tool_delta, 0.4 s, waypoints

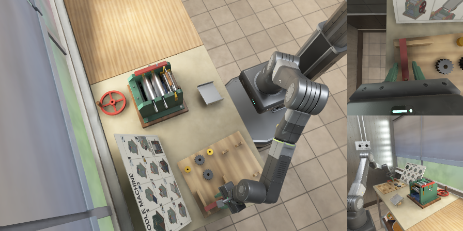R 166 1093 -26, -33 93 -17, -45 0 89, 38. Base. Camera 1144, -3 95 31, 100 3 0

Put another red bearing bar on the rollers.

R500500500500499501462 B500500500
